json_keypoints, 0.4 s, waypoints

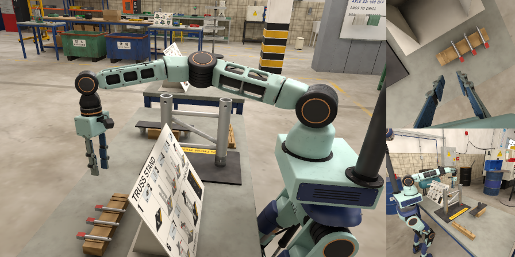R 691 28 153, -6 8 -100, 27 96 6, 38. Base. Camera 322 783 671, 7 -90 -42, -99 -10 4
{"arm": {"points": [697.4, 18.0, 272.7, 682.6, -0.3, 151.5, 698.4, 55.4, 155.1]}, "base": [0.0, 0.0, 0.000]}

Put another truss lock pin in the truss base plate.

{"arm": {"points": [694.7, 96.9, 197.4, 683.6, 67.7, 77.9, 685.1, 125.7, 77.8]}, "base": [0.0, -0.1, 0.000]}
